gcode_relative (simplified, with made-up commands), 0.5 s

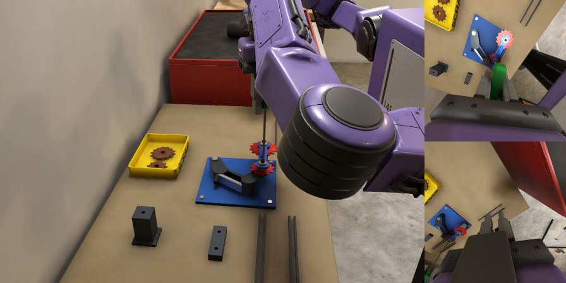R 333 -350 186, 0 0 -100, -61 -79 0, 17. L 367 -50 195, 0 0 -100, -100 -10 0, 21. Base. Camera 479 593 506, -2 -86 -51, -100 4 -3

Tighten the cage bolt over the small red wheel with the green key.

T2 G91 G1 X0.7 Y0.7 Z0.2 A0.0 B0.0 C61.2 S0.0
